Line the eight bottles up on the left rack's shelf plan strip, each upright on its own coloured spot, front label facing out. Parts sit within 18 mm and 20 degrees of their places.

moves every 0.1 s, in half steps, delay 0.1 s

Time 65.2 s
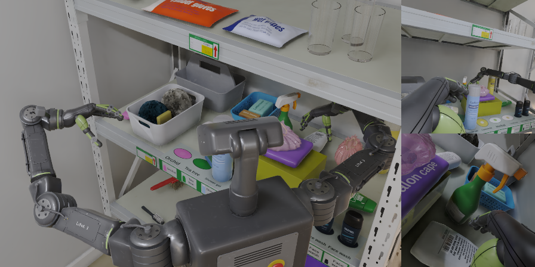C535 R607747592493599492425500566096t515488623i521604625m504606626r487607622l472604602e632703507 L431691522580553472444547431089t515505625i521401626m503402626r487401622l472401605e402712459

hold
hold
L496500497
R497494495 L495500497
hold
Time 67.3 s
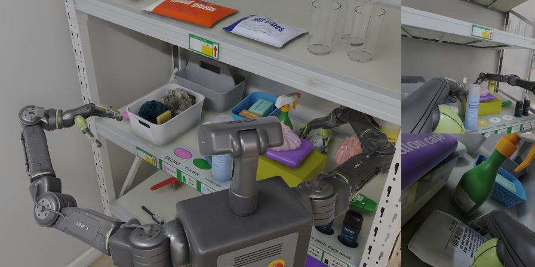C535 R607761593493599492425500566086t515497625i521600626m504598625r487597622l472592608e631708508 L430691522580553472444547431089t515505625i521401626m503402626r487401622l472401605e402712459

Rt500498500i500504499m500493500r500489500
Rt500517501i500495501m500497500r500504500l500508498
Rt501538498i499484503m500493500r500506500
Rt502553491i499476503m500490499
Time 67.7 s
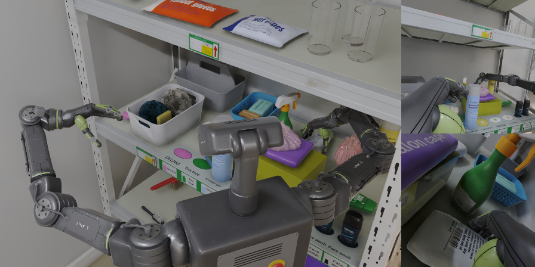C535 R607761593493599492425500566080t516501625i521598627m504594625r487592622l472591608e632708508 L430691522580553472444547431089t515505625i521401626m503402626r487401622l472401605e402712459

R498490500t502546492i499479502m500484499r501492500
R498484500t502543491i500475502m501479498r501493500l500499500
R498472498m501478498r501493500
R497464495m501479498r500493500
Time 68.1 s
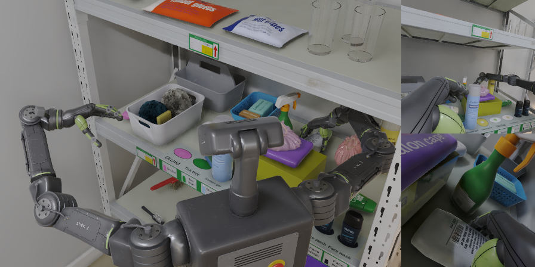C535 R607761593494599492425500566074t516507625i520597627m504596625r487594622l472594607e631708508 L430691522580553472444547431089t515505625i521401626m503402626r487401622l472401605e402712459

R499462496
R497470495
R498482498
R498492498
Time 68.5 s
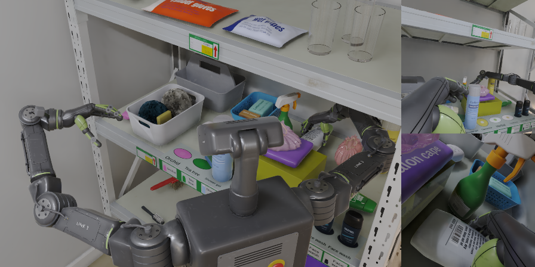C535 R607754593494599492425500566074t516507625i521596627m504595626r487593621l472593607e632706508 L430691522580553472444547431089t515505625i521401626m503402626r487401622l472401605e402712459

hold
hold
R502476502503500495500e495490507
R507458514508500489500e492480511
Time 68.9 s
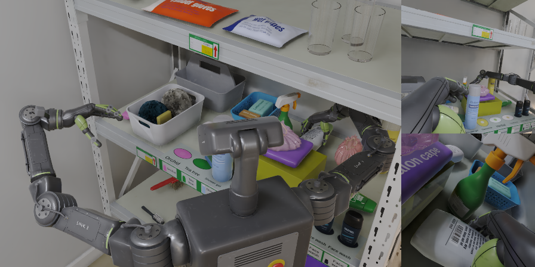C535 R607754593494600492425501566074t516507625i521596627m504595626r487593621l472593607e632705508 L430691522580553472444547431089t515505625i521401626m503402626r487401622l472401605e402712459

R514446531514500478500
R522446545521500467500t501543491m501480498r501493500
R519440557526500460500
R512434564529500457500
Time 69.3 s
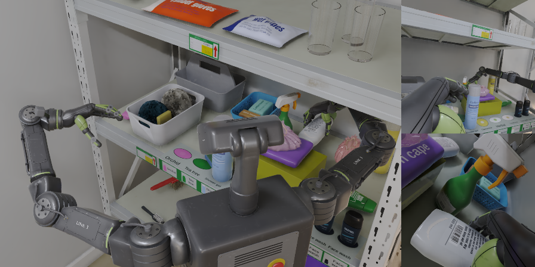C535 R611745601509600502425505566073t516507625i521596627m504595626r487593621l472593607e629702511 L430691522580553472444547431089t515505625i521401626m503402626r487401622l472401605e402712458

R499428565529498457500
R485424566531496457500
R469426565530496459500
R455428562528494463500t499543490r500494501e444468536
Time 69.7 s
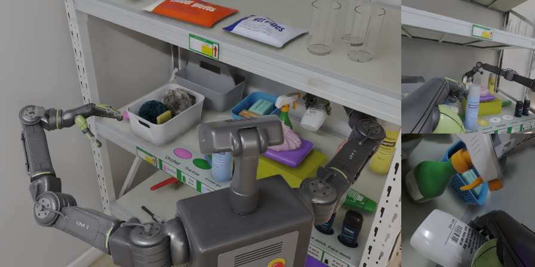C535 R612729618542587526428515567073t517507625i521596627m504595626r488592621l472593607e620695519 L430691522580553472444547431089t515505625i521401626m503402626r487401622l472401605e402712458

R443436552525492468500r499496501e447470532
R434442544520492471500e444476528
R424452532515492474500r500493500e441480529
R418458523513492476500e442480527
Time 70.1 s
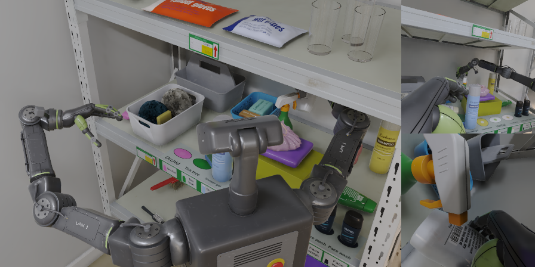C535 R602718629557572540428520567073t517507625i521596627m504595626r487593622l472593607e611690523 L430691522580553472444547431089t515505625i521401626m503402626r487401622l472401605e402712458

R410464513511492478500
R402468503506492479500
R395472494504494478500
R391476487502496478500t498543491
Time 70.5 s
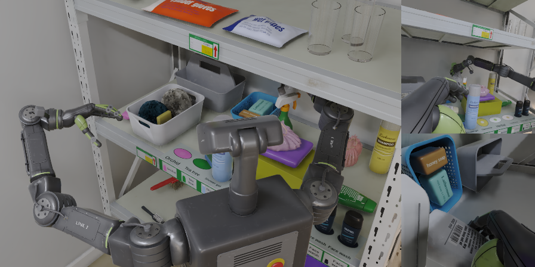C535 R581710634566556549429528564073t517507625i521596627m504595626r487592621l472593607e597686529 L430691522580553472444547431089t515505625i521401626m503402626r487401622l472401605e402712458

R388478478500496480500
R389478472502498480500e422480513
R392478467504500480500e421478509
R393478463503500482500e418482504
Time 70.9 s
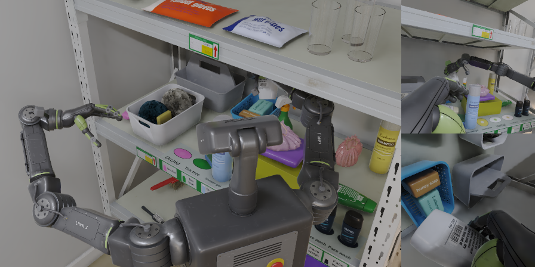C535 R558706630573544551433538563073t516507625i521596627m504595626r487592621l472593607e582681531 L430691522580553472444547431089t515505625i521401626m503402626r487401622l472401605e402712458

R394480457505502483500e418488502
R397480453507502483500e417488498
R398478451509502485500
R400480450511502488500
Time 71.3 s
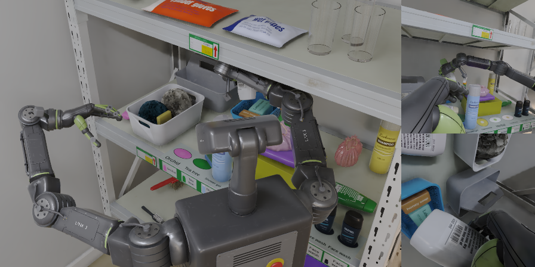C535 R538702622578534552438543565073t516507625i521596627m504595626r487592621l472593607e570679531 L430691522580553472444547431089t515505625i521401626m503402626r487401622l472401605e402712458

R403480446513502488500
R405482443514502489500t497543491
R406486439516502489500
R408490437518500491500e419500476
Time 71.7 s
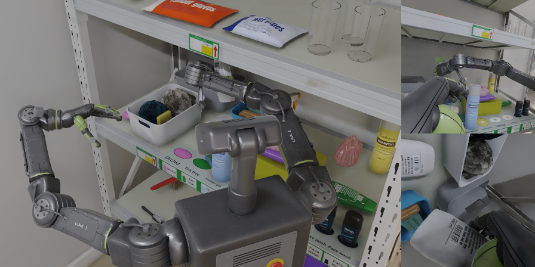C535 R513698610582520554443542571073t516507625i521596627m504595626r487592621l472593607e550678527 L430691522580553472445547431089t515505625i521401626m503402626r487401622l472401605e402712458

R411496436518500493500
R413502434520498494500e427526477
R421518437520496494500e438550486
R433526446517496495500e447558488
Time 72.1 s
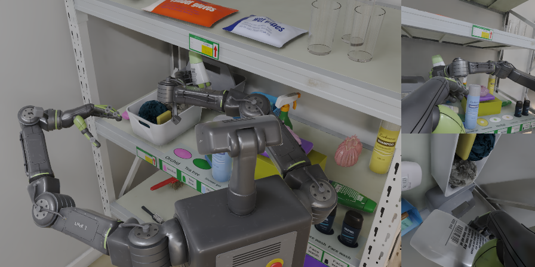C535 R493698596582508557444534576073t515507625i521596627m504595626r487593621l472593607e536682523 L430691521580553472445547431089t515505625i521401626m503402626r487401622l472401605e402712458

R451528458515496499500e459550490
R465526469512496500500e473540491
R483514482e483526493
R498502491502498500500
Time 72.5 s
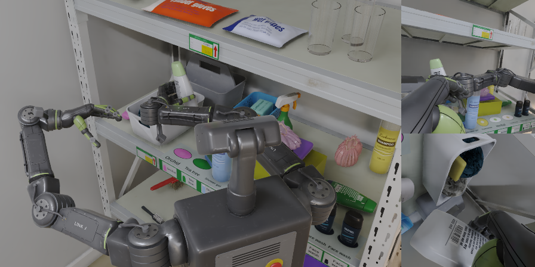C535 R482704588580502560442527577073t515507625i521596627m504595626r487593621l472593607e531690521 L430691522580553472445547431089t515505625i521401626m503402626r487401622l472401605e402712458

hold
hold
hold
R504496499
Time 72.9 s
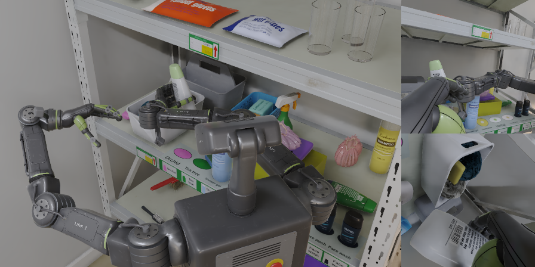C535 R482704588580502560442527577073t515507625i521596627m504595626r487593621l472593607e531690522 L430691522580553472445547431089t515505625i521401626m503402626r487401622l472401605e402712458

R506496499
R510496500
hold
R507496497
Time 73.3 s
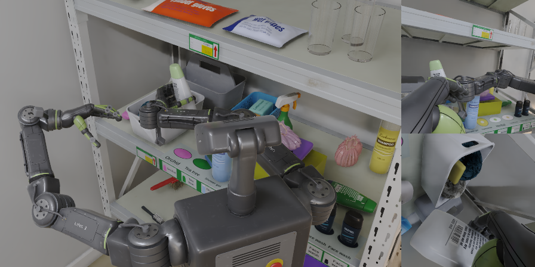C535 R483704588580502560442527577073t515507625i521596627m504595626r487593621l472593607e532690522 L430691522580553472445547431089t515505625i521401626m503402626r487401622l472401605e402712458

hold
hold
hold
Re494522501
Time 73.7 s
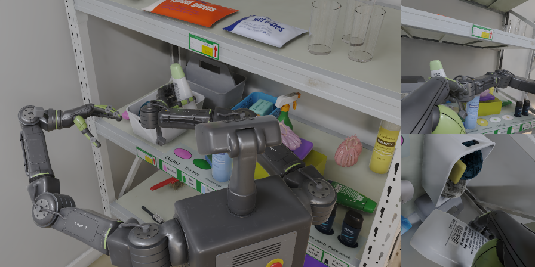C535 R483704588580502560442527577073t515507625i521596627m504595626r487593621l472593607e532690522 L430691522580553472445547431089t515505625i521401626m503402626r487401622l472401605e402712458

R503498496e493544503
Rt499543491i499478502e489552502
R504498499500500498500e490552498
Re489546496
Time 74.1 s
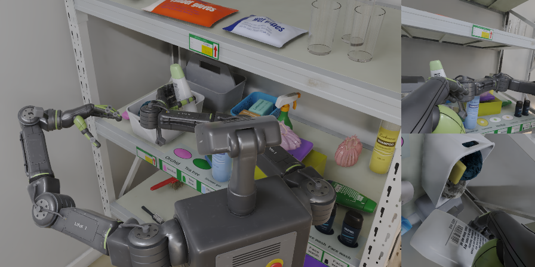C535 R483704588580502560442526577073t515507625i521596627m504595626r487593621l472593607e531700523 L430691522580553472445547431089t515505625i521401626m503402626r487401622l472401605e402712458

R503498496e485546491 Le504500503
Re482544488
Re483546484
R503498496e481542482
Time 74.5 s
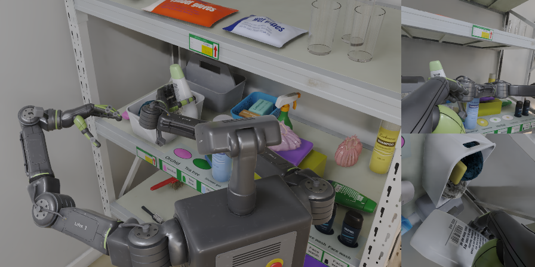C535 R483704588580502560442527577073t515507625i521596627m504595626r487593621l472593607e530707522 L430691522580553472445547431089t515505625i521401626m503402626r487401622l472401605e402712458

Re480538480
Re476538475
R501496496e475534473
Re475526473
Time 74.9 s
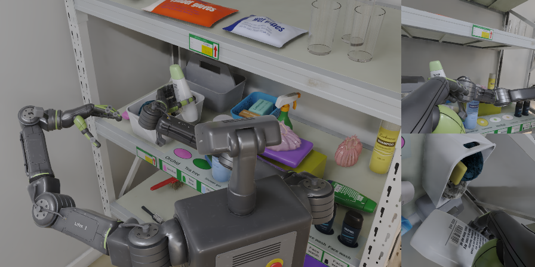C535 R483705588580502560442526577073t515507625i521596627m504595626r487593621l472593607e526716518 L430691522580553472445547431089t515505625i521401626m503402626r487401622l472401605e402712458

hold
hold
hold
R505498497
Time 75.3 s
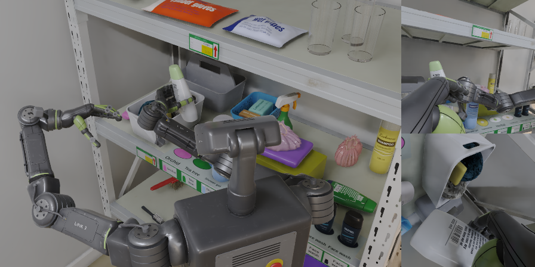C535 R483704588580502560442526577073t515507625i521596627m504595626r487593621l472593607e523720515 L430691522580553472445547431089t515505625i521401626m503402626r487401622l472401605e402712458

R496512491504496501500
R485530485508494502500e505518497
R480552480509490506500e514526503
R483564480510488510500e525532507
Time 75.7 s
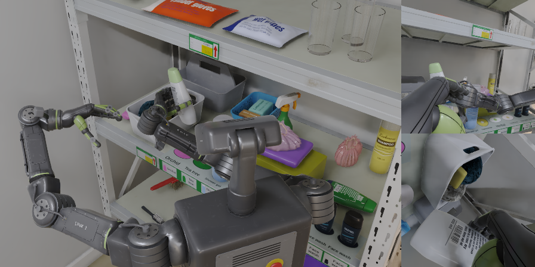C535 R480709586578500562439523576073t515507625i521596627m504595626r487593621l472593607e525724515 L430691522580553472445547431089t515505625i521401626m503402626r487401622l472401605e402712458

R496574487509486514500e540538514
R509576496509484518500e551536520
R521574506504486521500e559528524
R528564512502486521500e560520524
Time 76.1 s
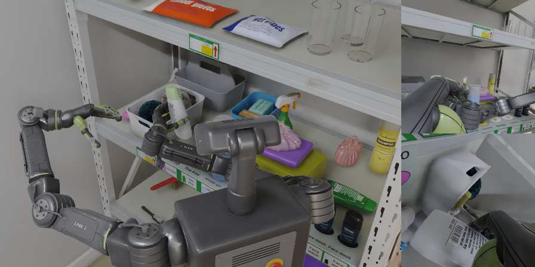C535 R478724585572503570430512571073t515507625i521596627m504595626r487593621l472593607e533731518 L430691522580553472445547431089t515505625i521401626m503402626r487401622l472401605e402712458

R530558514500488518500e555516521
R528554514499492516500e545520511
R519548508500496510500e523522498
R508540502t500543491m501481498r500492501e507518493
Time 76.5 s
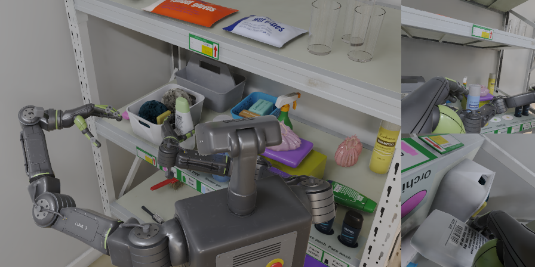C535 R483738588564512576424502564073t515507625i521596627m504595626r487593621l472593607e545736522 L430691522580553472445547431089t515505625i521401626m503402626r487401622l472401605e402712458

R502522498
hold
R502494498500500500500i498479502r500493501
R505494497
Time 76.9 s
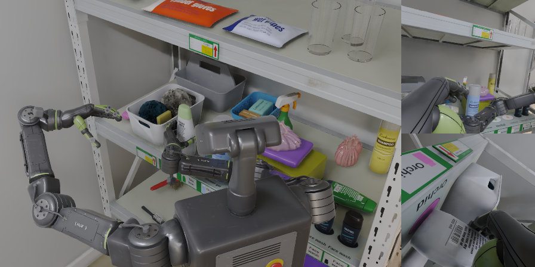C535 R484745588563513576423501564073t515507625i521596627m505595626r487593622l472593607e547738521 L430691522580553472445547431089t515505625i521401626m503402626r487401622l472401605e402712458

hold
Rr500495500
R502496498
R498494500
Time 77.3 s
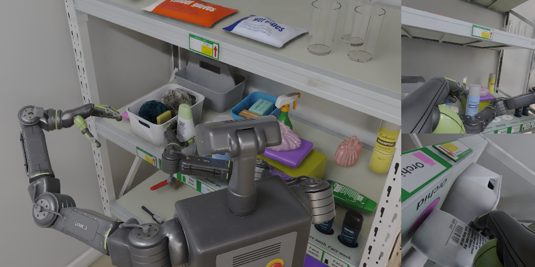C535 R484745588563513576423501564073t515507625i521596627m505595626r487593622l472593607e547738521 L430691522580553472445547431089t515505625i521401626m503402626r487401622l472401605e402712458

R492492498
R495496497502500502500
R498504498
R502508498
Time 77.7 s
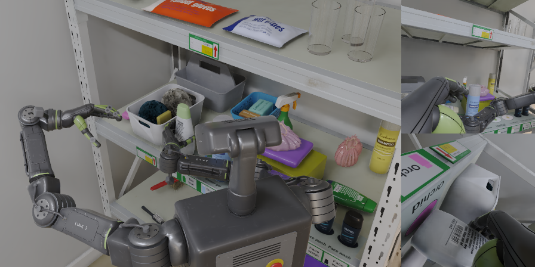C535 R483744588563513576423500564073t515507625i521596627m505595626r487593622l472593607e545738521 L430691522580553472445547431089t515505625i521401626m503402626r487401622l472401605e402712458

R504506499
R505506497
R505508497
R502496498
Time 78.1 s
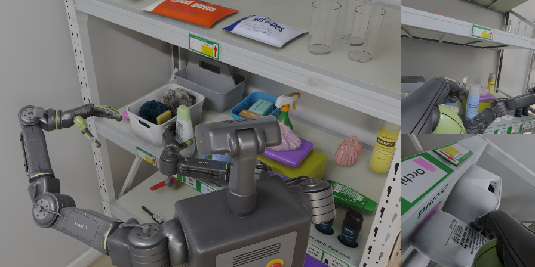C535 R483746588563513576423500564073t515507625i520596627m504595626r487593622l472593607e545739521 L430691522580553472445547431089t515505625i521401626m503402626r487401622l472401605e402712458

hold
hold
hold
hold
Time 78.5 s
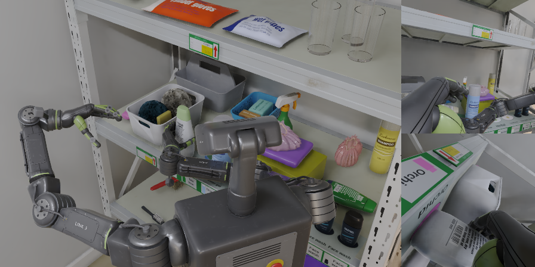C535 R483746588563513576423500564073t515507625i520596627m504595626r487593622l472593607e545739520 L430691522580553472445547431089t515505625i521401626m503402626r487401622l472401605e402712459

hold
Rt501539493i500481502m501482499
Rt500518499i500491502m500492500r500497500
Rt500499500i500501500m500501500r500501500
Rt499498500i499502500m500503500r500503500l500503499
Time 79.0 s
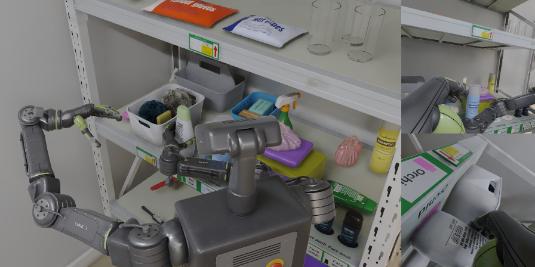C535 R483746588563513576423500564076t516505625i521597627m504595626r487593622l472593607e545739521 L430691522580553472445547431089t515505625i521401626m503402626r487401622l472401605e402712458

Rt499498500m500505500r500505500
Rt499486498i500504499m500510500r500509500l500510495
Rt499483497i500507498r500509500
Rt500487498i501508498m500503500l500505497
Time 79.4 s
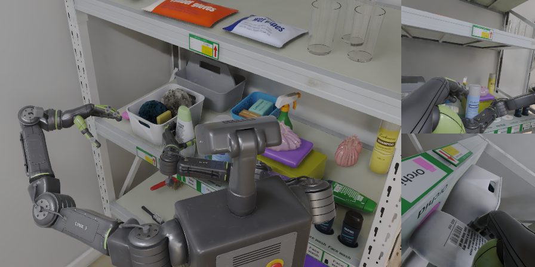C535 R483746588563513576423500564092t515494624i520600626m504604626r487601622l472601604e545739521 L430691522580553472445547431089t515505625i521401626m503402626r487401622l472401605e402712459

Rt500498500
Rt500503501m500499499
Rt500504501r500500499
Ri500501500
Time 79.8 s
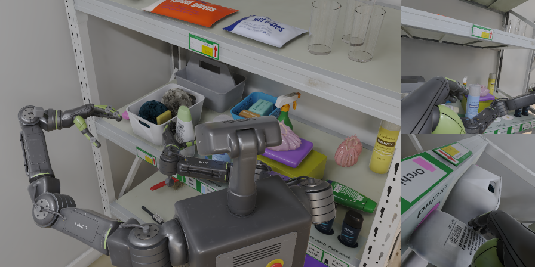C535 R483746588563513576423500564096t515488623i521604625m504604625r487605622l472603602e545739521 L430691522580553472445547431089t515505625i521401626m503402626r487401622l472401605e402712459

Ri499500500l500500501
Rt500502501i500498501m500498501r500498500l500499501
R493496486
R480494469m500498500
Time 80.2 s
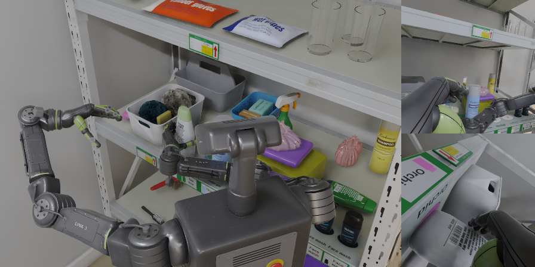C535 R483746588563513576423500564096t515490624i521603625m504604625r487603621l472603603e545739520 L430691522580553472445547431089t515505625i521401626m503402626r487401622l472401605e402712459

R463490452e465486491
R452484442500500502500t500502500i500498500m500499499r500497500l500501500e456466495
R460462453503506517500t500512500i500488500m500488500r500488500l500494503e455448501
R476436479504514533500t500512500i500488500m500488500r500488500l500493504e458436504
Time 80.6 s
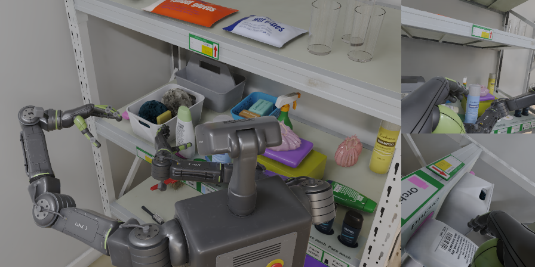C535 R474744578563514576423498564092t515493624i521600626m504601625r487600621l472603603e537733519 L430691521580553472445547431089t515505625i521401626m503402626r487401622l472401605e402712459

R495422503503520545500t500511499i500490499m500488500r500488500l500490505e468432508
R511422518502520549500t500501500i499500500m500499500r500495500l500492503e483434513
R521430529502522549500t501516500i500492500m500494500r500495500l500492502e491438513
R525436529503522547500t500503500i500499500m500499500l500497500e492440511
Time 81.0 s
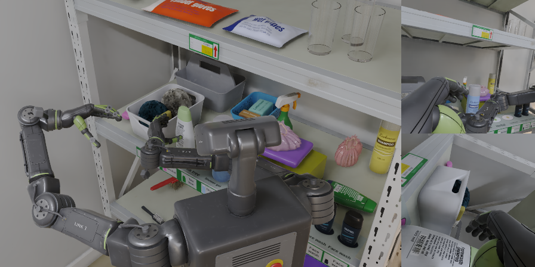C535 R473729579565534568438474574069t515505624i521590625m504589625r487587621l473588609e533719522 L430691522580553472445547431089t515505625i521401626m503402626r487401622l472401605e402712459

R525442527503522547500t501519498i500490500m500495500r500498500e498444508
R528450524501524547500t499496500i500499500m500498500l499503499e499446506
R531460520499524547500e501450506
R531468516499526547500e501456504
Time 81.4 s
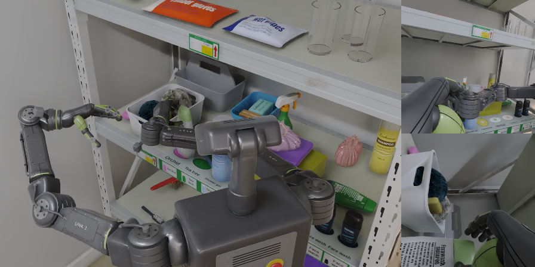C535 R477719585561556556464456582053t515515624i521582626m504585625r487585621l474584611e534707524 L430691522580553472445547431089t515505625i521401626m503402626r487401622l472401605e402712459

R532476514497526546500e501464504
R531482510495526546500i500501500e502466500 Le502494502
R529484508495528546500e506466501
R525492507493528544500e504466499
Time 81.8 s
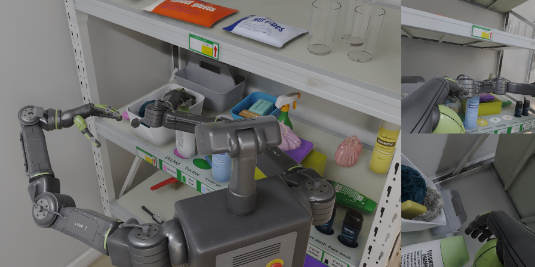C535 R483716588548576543497452588060t514509625i521584625m504585625r487585621l473584611e536700525 L430691522580553472444547431089t515505625i521401626m503402626r487401622l472401605e402712458

R524490505493528544500e506468499
R522490502493528546500e506470501
R518492502491528545500e511474498
R516490501491526545500e508472502
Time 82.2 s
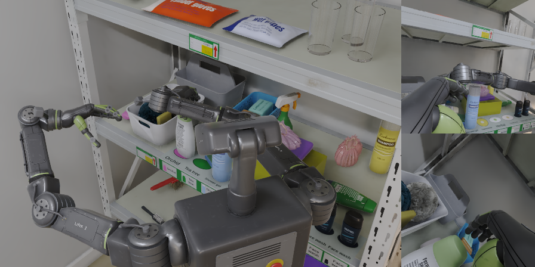C535 R486715588531590532526460588060t514509625i521584625m504585625r487585621l473584611e537694526 L430691522580553472445547431089t515505625i521401626m503402626r487401622l472401605e402712458

R512490500493526544500e512476500
R508490500493526544500e506484501
R506488499491524543500
R505486497492522539500
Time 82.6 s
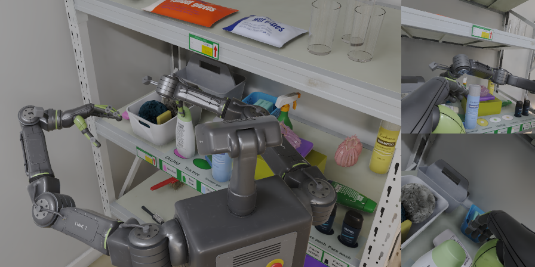C535 R487714589502598522556481581060t514509625i521584625m504585625r487585621l473584611e541689527 L430691522580553472445547431089t515505625i521401626m503402626r487401622l472401605e402712458

R503488496494518531500
R503490496495514526500
R505492497497510516500
hold
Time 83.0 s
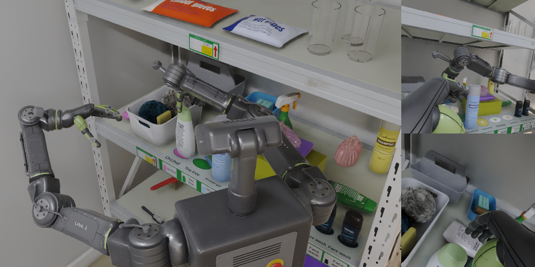C535 R486711588482597518568499573060t514509625i521584625m504585625r487585621l473584611e543689528 L430691522580553472445547431089t515505625i521401626m503402626r487401622l472401605e402712458

R502498498
hold
hold
R502510498
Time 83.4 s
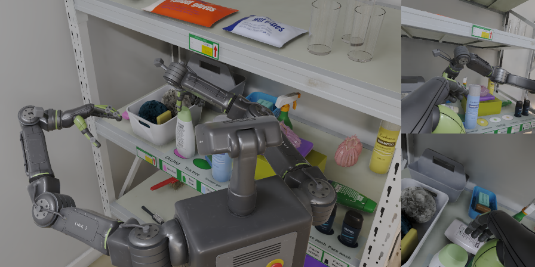C535 R486711588482597518569499572060t514509625i521584625m504585625r487585621l473584611e543689527 L430691522580553472445547431089t515505625i521401626m503402626r487401622l472401605e402712458

R498526498500502502500
R494540499500504502500
R492546500500506500500t501502500i500498500m500498500r500498500l499505499
R493544503t501505500i500497500l499501499
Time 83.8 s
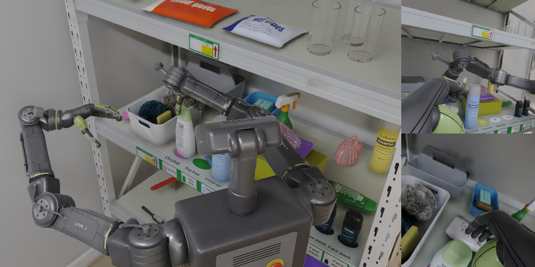C535 R484718589482597518570500571060t514509625i521584625m504585625r487585621l473584611e541694528 L430691522580553472445547431089t515505625i521401626m503402626r487401622l472401605e402712458

R496536501500504500500t501500500i500499500l499499499
R500524500t500503500i500498500r500496500l500496499
R502514500t501514498i500492499m500495499
R504506501t500501500i500499500m500499500l499503498
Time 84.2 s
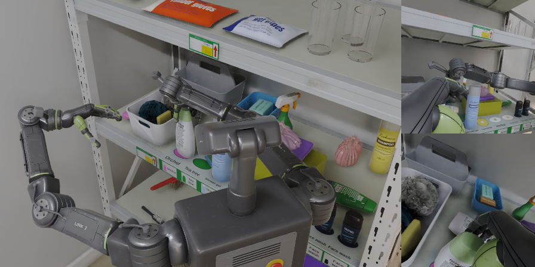C535 R483725589482597518572500569054t515513625i521581625m504583625r487581621l473581611e540697527 L430691522580553472445547431089t515505625i521401626m503402626r487401622l472401605e402712458

Rt500513498i500492499m500494499l499501499
Rt499495500i500501500m500499500
Rt500505500i500493500m500493500r500492500l500492500
Rt500496501i500489501m500489501r500488500l500488500
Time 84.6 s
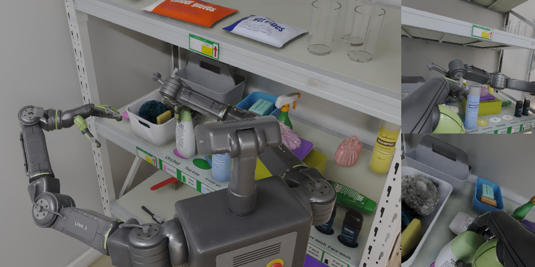C535 R483726590482597518572500569042t515520624i521576625m504578625r487579622l472581609e540697527 L430691522580553472445547431089t515505625i521401626m503402626r487401622l472401605e402712458

Rr500488500l500488500
Rt500501500i500499500m500496500r500495500l500494500
Rt501518497i500497498m500501499
Rt502526493i500493497m500500498
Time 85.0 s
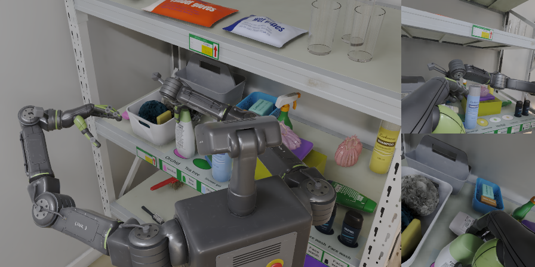C535 R483726590482597519572500569034t515519624i521569626m504568625r487567622l472569609e540697527 L430691522580553472445547431089t515505625i521401626m503402626r487401622l472401605e402712458

R503496496t501521495i500490497m500497498
R505490497t501520494i499485496m500493497
R505482497r501496499
R505470497t503525492i499481495m500489497r501495499l500498500e491474494
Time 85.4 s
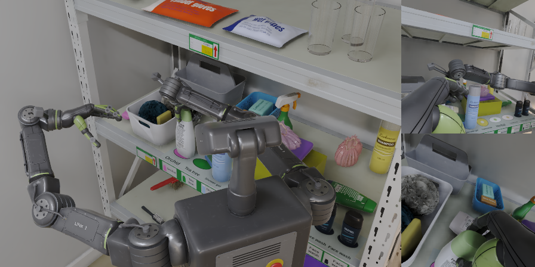C535 R483725590482597518572500569031t515525624i521571625m504571625r487568622l472569609e540696527 L430691522580553472445547431089t515505625i521401626m503402626r487401622l472401605e402712458

R505464497t503528490i500479494m500489497e491462492
R505464495t503532489i500478494m500489497r500496499e493466493
R505472495500502502500r500496499e491480492
Rt503532488e489490494
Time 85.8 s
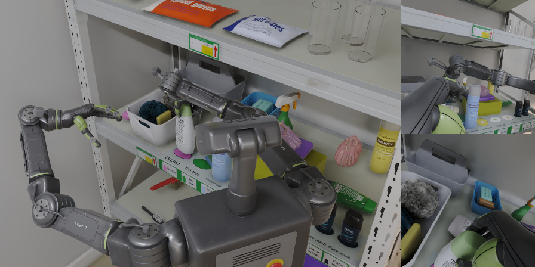C535 R483720590482597519572500569030t515524624i522570625m504570625r488566621l472567609e540691526 L430691522580553472445547431089t515505625i521401626m503402626r487401622l472401605e402712458

R504494499500500500500t503533488
hold
hold
hold
